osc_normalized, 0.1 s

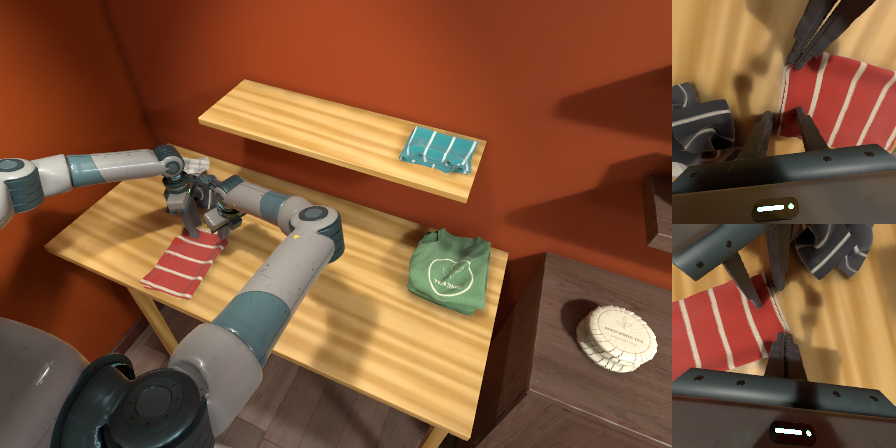R 712 34 23, 18 36 -92, 84 -54 -5, 3. L 723 131 14, -3 -8 -100, -97 -26 5, 43. Base. Camera -31 -462 983, 66 13 -74, 21 -98 2

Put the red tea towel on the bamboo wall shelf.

[0.000, 0.000, 0.000, 0.000, 0.000, 0.000, 1.00, 0.001, 0.000, -0.002, 0.000, 0.000, 0.000, 0.32, 0.000, 0.000, 0.000]
